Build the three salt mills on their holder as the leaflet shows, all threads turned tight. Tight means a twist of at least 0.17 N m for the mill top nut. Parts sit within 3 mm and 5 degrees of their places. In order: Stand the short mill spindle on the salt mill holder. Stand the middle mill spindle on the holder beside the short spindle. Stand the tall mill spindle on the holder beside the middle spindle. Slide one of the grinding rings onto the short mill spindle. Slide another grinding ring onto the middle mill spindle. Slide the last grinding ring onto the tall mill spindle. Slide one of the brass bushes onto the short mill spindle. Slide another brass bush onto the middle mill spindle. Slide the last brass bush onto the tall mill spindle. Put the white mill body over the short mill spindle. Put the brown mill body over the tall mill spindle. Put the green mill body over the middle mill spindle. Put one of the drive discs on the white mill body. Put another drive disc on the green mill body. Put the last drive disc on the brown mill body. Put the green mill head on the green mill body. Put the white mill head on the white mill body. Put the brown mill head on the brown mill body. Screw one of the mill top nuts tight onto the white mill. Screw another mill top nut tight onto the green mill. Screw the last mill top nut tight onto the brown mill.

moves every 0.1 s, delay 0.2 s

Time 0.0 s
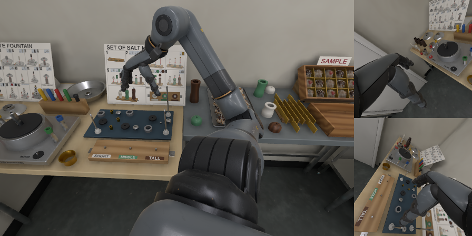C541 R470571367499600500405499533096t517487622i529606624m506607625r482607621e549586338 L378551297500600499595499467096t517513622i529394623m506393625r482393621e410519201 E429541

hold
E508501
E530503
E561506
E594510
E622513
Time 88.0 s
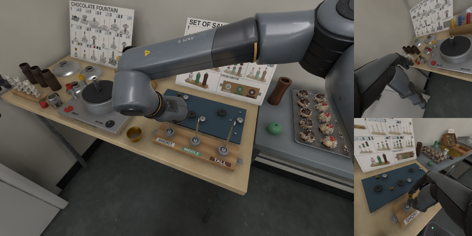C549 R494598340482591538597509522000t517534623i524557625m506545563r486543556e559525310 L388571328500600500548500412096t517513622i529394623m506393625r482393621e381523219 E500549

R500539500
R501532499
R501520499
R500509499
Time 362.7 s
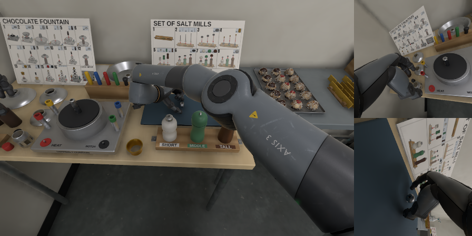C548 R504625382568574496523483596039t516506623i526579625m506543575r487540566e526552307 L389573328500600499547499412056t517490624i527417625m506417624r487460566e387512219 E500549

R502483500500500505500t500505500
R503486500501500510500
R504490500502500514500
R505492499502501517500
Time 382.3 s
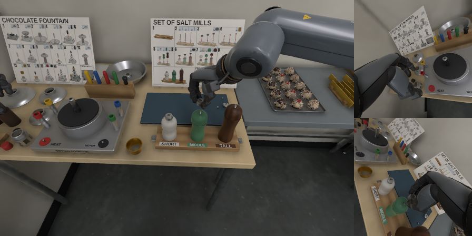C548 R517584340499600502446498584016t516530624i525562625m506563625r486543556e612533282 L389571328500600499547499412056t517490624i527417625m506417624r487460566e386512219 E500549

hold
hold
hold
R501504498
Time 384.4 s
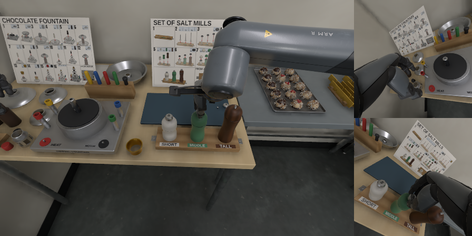C548 R517591338499600500510500599016t516530624i525562625m506563625r486543556e604532292 L389572328500600499547499412056t517490624i527417625m506417624r487460566e387513219 E500549

R498500501499536499500
R499500501499535500500e467490516
R499500501500535500500e466478511
R499500501500536499500e466477509
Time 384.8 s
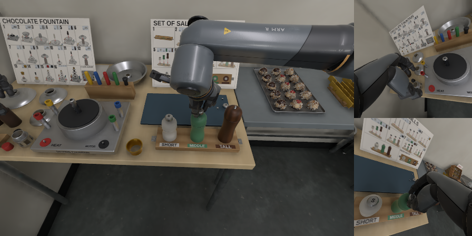C548 R516591339499600500560500580016t516530624i525562625m506563624r486543556e591533302 L389572328500600499547499412056t517490624i527417625m506417624r487460566e386512219 E500549

R499500501499536500500e468479506
R500500501499536500500e470480503
R500500501499535500500t504517495e472482501
R500500502500535500500e474484500
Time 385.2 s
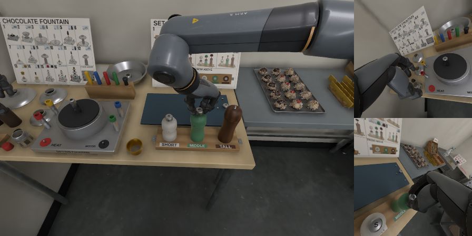C548 R516591339499600501592500539016t516530624i525562625m506563624r486543556e577523305 L389572328500600499547499412056t517490624i527417625m506417624r487460566e387512219 E500549

R501500502500535500500e477486499
R501500502500533501500e481488498
R500500501500521501500
R500500501
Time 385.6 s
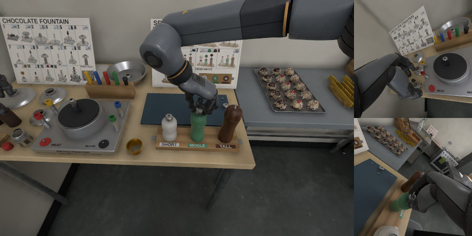C548 R517590340500600501599500487016t517530624i525562625m506563624r486543556e566516305 L389572328500600499547499412056t517490624i527417625m506417624r487460566e387512219 E500549

hold
hold
R502500499499500500500e499495498
R503500498499503499500e497493497
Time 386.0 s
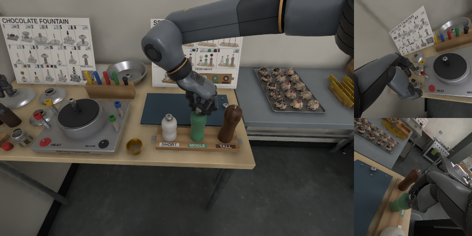C548 R517590340500600501597500475016t517530624i525562625m506563624r486543556e563515305 L389572328500600499547499412056t517490624i527417625m506417624r487460566e386512219 E500549

R503500498499515499500e496497499
R503500500500528500500
R502500501500535500500
R502500501500536500500
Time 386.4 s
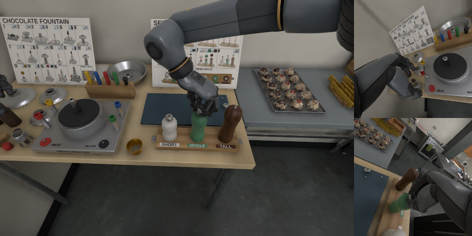C548 R518590340501600500592499460016t517530624i525562625m506563624r486543556e562513305 L389572328500600499547499412056t517490624i527417625m506417624r487460566e387512219 E500549

R502500500500536500500
R502500500500536500500e511507501
R502500500500536500500
R503500500501535500500
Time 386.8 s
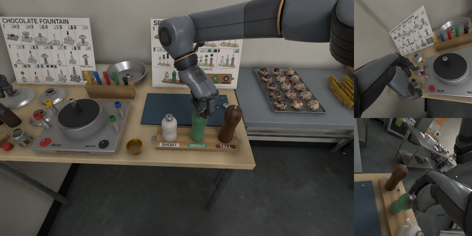C548 R519590340501600500558499418016t517530624i525562625m506563624r486543556e564519307 L389572328500600499547499412056t517490624i527417625m506417624r487460566e387512219 E500549

R503500499501535500500
R503500499500536501500
R502500499500536501500
R502500499501536500500
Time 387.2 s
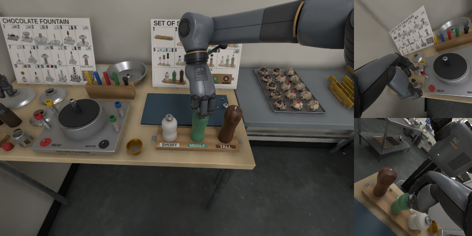C548 R520591339501600500508500400016t517530624i525562625m506563624r486543556e571521306 L389572328500600499547499412056t517490624i527417625m506417624r487460566e387512219 E500549

R502500499501536500500
R502500498500536500500
R502500498500536501500
R502500498501535501500
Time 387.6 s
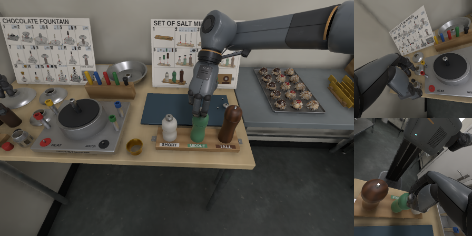C548 R520591339501600500454500411016t517530624i525562625m506563624r486543556e582521303 L389572328500600499547499412056t517490624i527417625m506417624r487460566e387512219 E500549

R502500498501535500500
R501500498501536500500
R501500498501536500500e522490476
R501500498501536500500
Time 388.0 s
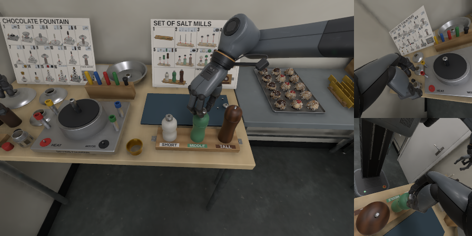C548 R520591338501600499415500447016t517530624i525562625m506563624r486543556e594520295 L389572328500600499547499412056t517490624i527417625m506417624r487460566e387512219 E500549

R500500498501535500500
R500500498501535500500
R500500498501536499500
R499500498501533499500e507488483
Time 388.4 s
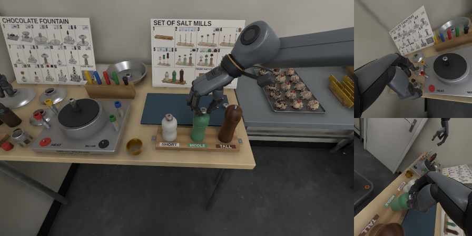C548 R520590338500600499400500499016t517530624i525562625m506563624r486543556e602516285 L389572328500600499547499412056t517490624i527417625m506417624r487460566e387512219 E500549

R499500498501520500500
hold
hold
hold
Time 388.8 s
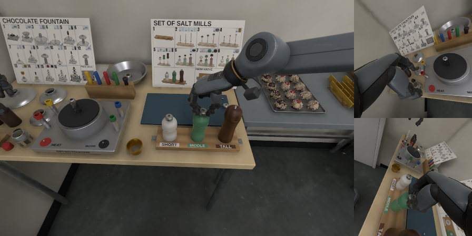C548 R519591338500600499407500537016t517530624i525562625m506563624r486543556e605512279 L389572328500600499547499412056t517490624i527417625m506417624r487460566e387512219 E500549

R499498500500500500500
R498497501
R497496501
R497495501
R498495501501500501500
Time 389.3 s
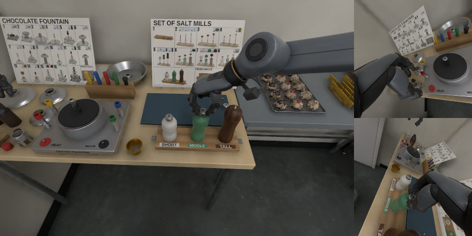C548 R519590338500600499407500536016t517530624i525562625m506563624r486543556e605511279 L389572328500600499547499412056t517490624i527417625m506417624r487460566e386512219 E500549

hold
R500496499500501500500
hold
hold
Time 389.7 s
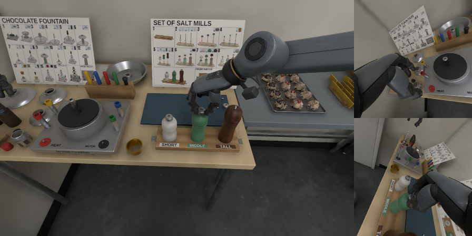C548 R518590338499600500407499536017t517530624i525562625m506563625r486543556e605511279 L389572328500600499547499412056t517490624i527417625m506417624r487460566e387512219 E500549

R498500500t501513497i499492498m500494498
R497503501t500504499i500497499m500498499
R499503501500499500500t500499500i500501500m500501500
R500502500500495500500i500502500m500502500
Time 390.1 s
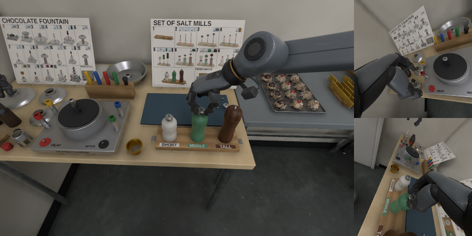C548 R518590338499600500407499537017t517530624i525562625m506563625r486543556e604511279 L389572328500600499547499412056t517490624i527417625m506417624r487460566e386512219 E500549

R501503500500478500500t501499500i500502500m500502500
R502502501500459500500t500498500i500503500m500503500
R502502502500449500500t500495500i501507500m500506500r500499502
R500501501500446500500t500494500r500498506
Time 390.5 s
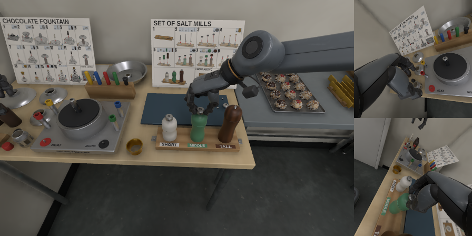C548 R517591339499600500403499523021t517528624i525564625m506565625r486543556e605515282 L389572328500600499547499412056t517490624i527417625m506417624r487460566e387512219 E500549

R499500500500446500500t500496500r500497506
R499500500500446500500t500499500m500501500r500498507e463509531
R500500500500446500500r500499505
R500500501501446500500r500500504
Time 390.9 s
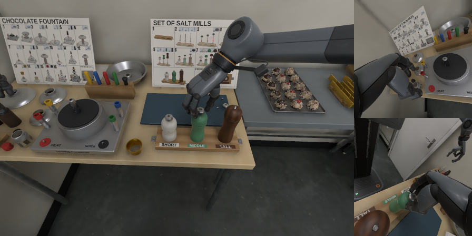C548 R518591339499600500415499447032t517522624i526571625m506571625r487541561e596523295 L389572328500600499547499412056t517490624i527417625m506417624r487460566e386512219 E500549

R500500501501447499500
R500500500501447499500e461497514
R499499500501446499500
R499499500501446498500
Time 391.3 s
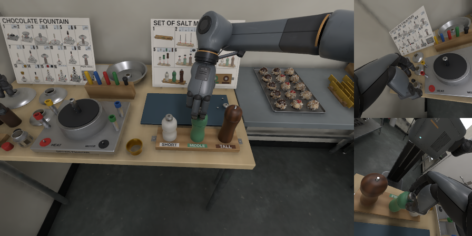C548 R518591339498600500479500402032t517523624i526571625m506571625r487540566e580526305 L389572328500600499547499412056t517490624i527417625m506417624r487460566e386512219 E500549

R499499500501446498500
R499500501502446499500e477477496
R500500501502446500500e483470491
R500499500501446499500
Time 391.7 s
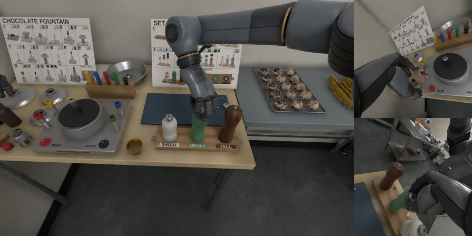C548 R518591339498600499557500418032t517523624i526571625m506571625r487540566e567523308 L390572328500600499547499412056t517490624i527417625m506417624r487460566e387512219 E500549

R500499499501447499500
R500499500501447500500
R500499500501447500500
R499499499501447500500
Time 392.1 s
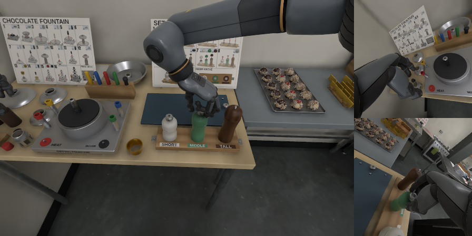C548 R518591340499600499599501484032t517523624i526571625m506571625r487540566e564513304 L390572328500600499547499412056t517490624i527417625m506417624r487460566e387512219 E500549

R499499498501447500500
R500499499501447501500
R501500499501447501500
R501500499500447500500
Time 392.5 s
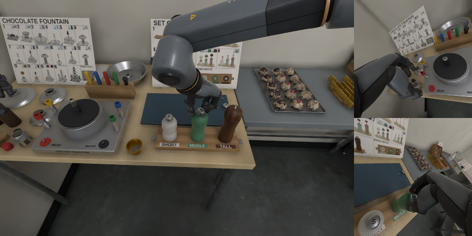C548 R517591339499600500580501561032t517523624i526571625m506571625r487540566e574507298 L389572328500600499547499412056t517490624i527417625m506417624r487460566e387512219 E500549

R501500499500447500500
R500500499500448501500e545512473
R501500499501453501500
R502500499500458501500
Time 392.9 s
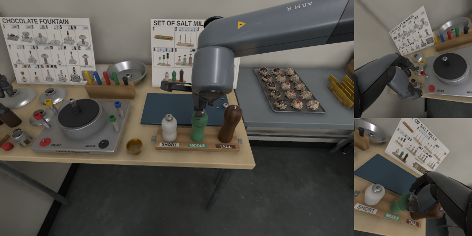C548 R517591339500600499511501599032t517523624i526571625m506571625r487540566e593508289 L389572328500600499547499412056t517490624i527417625m506417624r487460566e386512219 E500549

R501500500500467501500
R501500502500483502500
hold
R500500500499500501500
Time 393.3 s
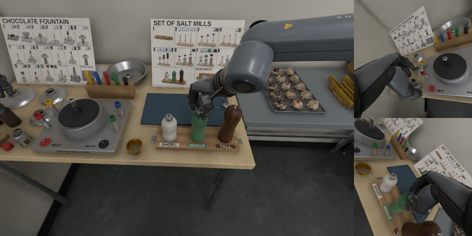C548 R517591338500600500450500586032t517523624i526571625m506571625r487540566e605515281 L389572328500600499547499412056t517490624i527417625m506417624r487460566e386512219 E500549

hold
hold
hold
hold
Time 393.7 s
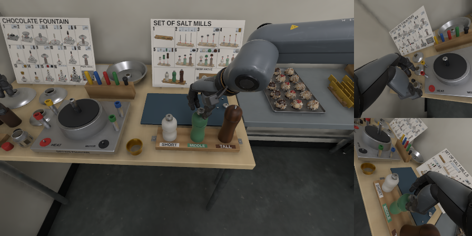C548 R517591339499600500446499584032t517523624i526571625m506571625r487540566e607516280 L389572328500600499547499412056t517490624i527417625m506417624r487460566e387512219 E500549

R501501500
hold
R501500500
hold
hold
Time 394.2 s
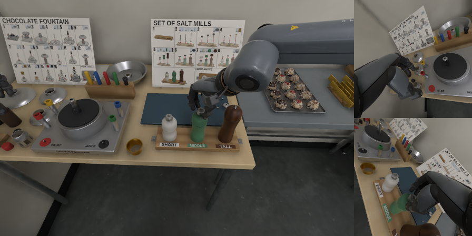C548 R517591339499600500446500584032t517523624i526571625m506571625r487540566e607516280 L389572328500600499547499412056t517490624i527417625m506417624r487460566e387512219 E500549

R501501500t500503500i500496500m500498500
R501501500501500499500t500506500i499493500m500494500
Rt500506500i499493500
R500500500t500506500i499494500m500494500
Rt500503499i500496499m500498499
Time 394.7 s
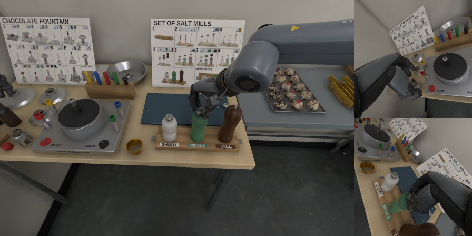C548 R518591339499600500446499584025t517526624i525566625m506567625r487540566e607516280 L389572328500600499547499412056t517490624i527417625m506417624r487460566e386512219 E500549

R500500500500501500500t501509497i500494498m500497498r500500499
Rt501513496i499493497m500496498r500500497
R500500500500503500500t501512497
R500500500500517500500t502513496i499492497m500495498r500500497
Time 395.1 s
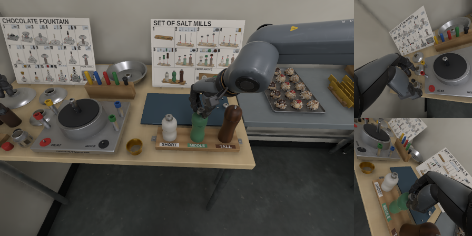C548 R518591339500600500447499585019t517529623i525563625m506564624r487540566e607516280 L389572328500600499547499412056t517490624i527417625m506417624r487460566e386512219 E500549

R499500500500532500500t502514496r500500497
R498499501500541500500t503515496i499492498m500494498
R498499501500548500500t503516495i499491497r500500497
R498499502500553500500r500500497
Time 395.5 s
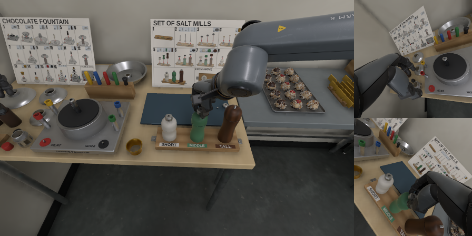C548 R518592339499600500476500597017t516530623i525563624m506563624r487540562e603513283 L389572328500600499547499412056t517490624i527417625m506417624r487460566e386512219 E500549

R499500502500554499500i499490497m500493497e452490528
R499500501500554499500r500501498
R500499501500554499500
R500500501499554500500
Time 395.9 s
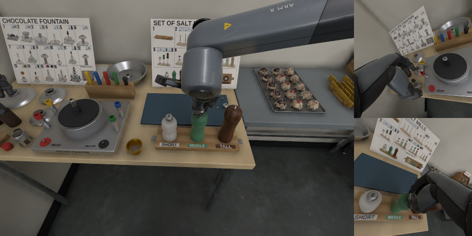C548 R518592339499600500551500586017t516530623i525563624m506563624r487540559e586508293 L389572328500600499547499412056t517490624i527417625m506417624r487460566e386512219 E500549

R501500501499554500500m500494498r500501499e467511517
R501500500499554499500
R501500500499554499500
R501500500500554500500
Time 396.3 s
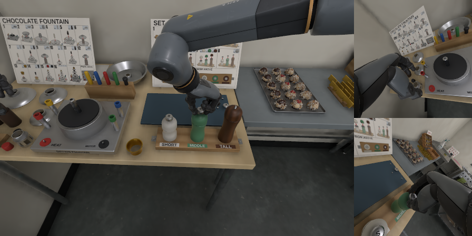C548 R518592340499600501598501522017t517530623i525563625m506563624r487542557e570511302 L389572328500600499547499412056t517490624i527417625m506417624r487460566e387512219 E500549

R502500500500554500500
R502500500499554501500
R502500500499553501500
R502500500500553500500
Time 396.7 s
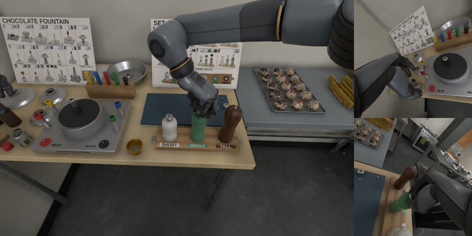C548 R518592340500600501583500444017t517530623i525563625m506563624r487542557e565520307 L390572328500600499547499412056t517490624i527417625m506417624r487460566e387512219 E500549

R501501499500554500500
R501501499500554501500
R502500499500553501500
R502500500500553501500e539499484
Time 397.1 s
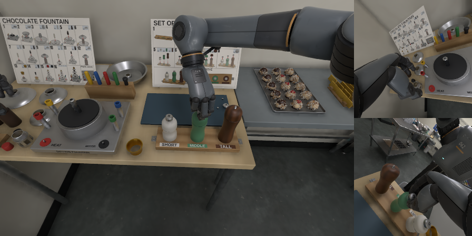C548 R518592339501600501517501401017t517530623i525563625m506563624r487542557e571527308 L389572328500600499547499412056t517490624i527417625m506417624r487460566e387512219 E500549

R501500500500554501500
R500500499500554501500
R501500499501554501500
R501500499501554501500
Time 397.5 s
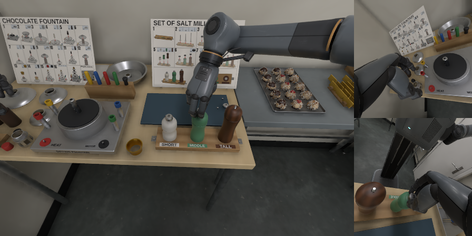C548 R519592339501600500441501419017t517530623i525563625m506563624r487542557e587527302 L389572328500600499547499412056t517490624i527417625m506417624r487460566e387512219 E500549

R500500499501554501500e533487466
R500500499501553501500
R500500499501552501500
R499500499501543502500
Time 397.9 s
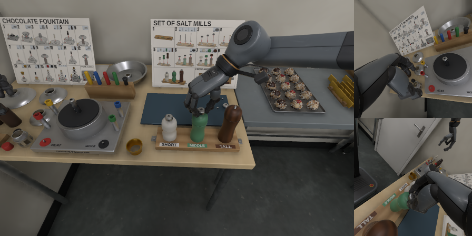C548 R518592339501600500401501488017t517530623i525563625m506563624r487542557e602524290 L389572328500600499547499412056t517490624i527417625m506417624r487460566e386512219 E500549

R499499500501523502500
hold
Rt502513496i499492497m500495498r500501499
R499499500t502510498i499493498m500497499
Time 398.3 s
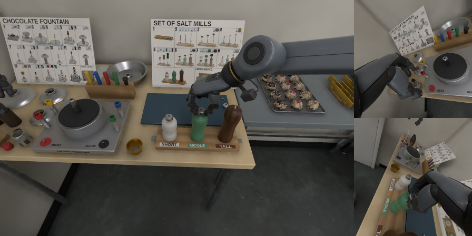C548 R518592339499600500407499537017t517530623i525563625m506563624r487542557e607517281 L389572328500600499547499412056t517490624i527417625m506417624r487460566e387512219 E500549

hold
Rt501506498i500496499m500498499
Rt500501500i500499500m500499500
R500500500500500499500t500500499i500501500m500501500
Rt500499500i500502500m500502500
R501500500500492500500t500499500i500502500m500502500
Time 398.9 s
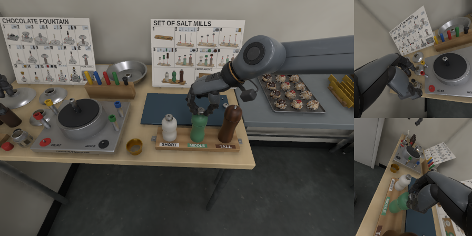C548 R518592339499600501407499536019t517529623i525563625m506563624r486543556e607517280 L389572328500600499547499412056t517490624i527417625m506417624r487460566e386512219 E500549

R501500500500473500500t500498500i500503500m500503500
R501501500500456500500t500496500i500505500m500504500r500498503e491519522
R501501501500449500500m500504500r500497506
R500500502500447500500r500498507
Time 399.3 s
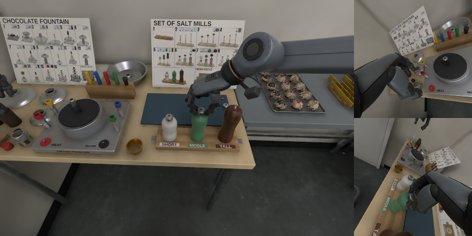C548 R518591339500600501402500519023t517527623i525566625m506566624r486543556e607520283 L389572328500600499547499412056t517490624i527417625m506417624r487460566e387512219 E500549

R500500501500446500500r500499506
R499500500500446499500r500500505
R500500500500447499500
R500500501500447499500m500501500e457502524
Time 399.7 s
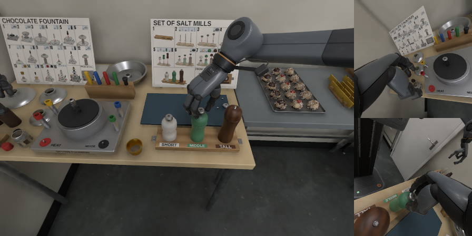C548 R519591339499600501418499443030t517524623i526570625m506570624r487540563e597527295 L389572328500600499547499412056t517490624i527417625m506417624r487460566e386512219 E500549

R500501501501446498500
R500500501501446498500 L500500500
R499499501501447499500
R499499501501447499500e470488505
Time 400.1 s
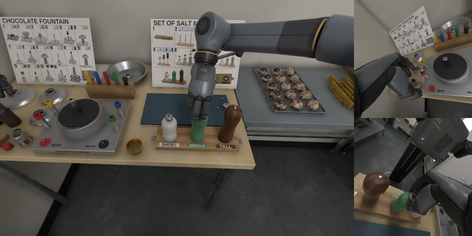C548 R519592339498600500484500401031t517523623i526570625m506571624r487540566e580528306 L389572328500600499547499412056t517490624i527417625m506417624r487460566e386512219 E500549

R500500500502446498500e472476499
R500500500502446498500e474466493
R500499500501446499500
R499498500501446499500e494476490
